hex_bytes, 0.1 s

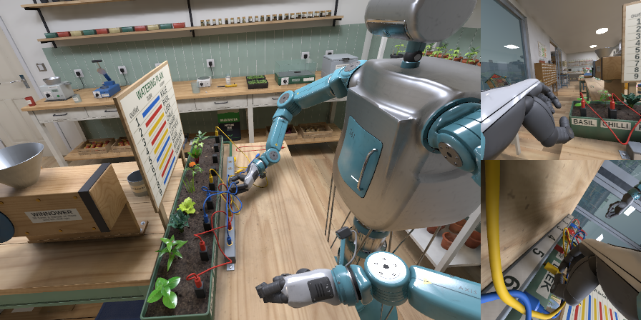R -90 578 710, -98 21 -4, 4 0 -100, 0, tips 17 35 107, 19 54 109, 6 44 74. L 25 481 263, -64 65 41, 75 41 52, 12, tips 17 -28 106, 17 -66 108, 6 -44 74. Base. Camera 652, -4 54 84, 100 7 0

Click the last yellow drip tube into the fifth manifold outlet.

800800800800800800FED8058147E88017F77E48007FF7F2800800800800800800DEF800800800800800800800800800800800800
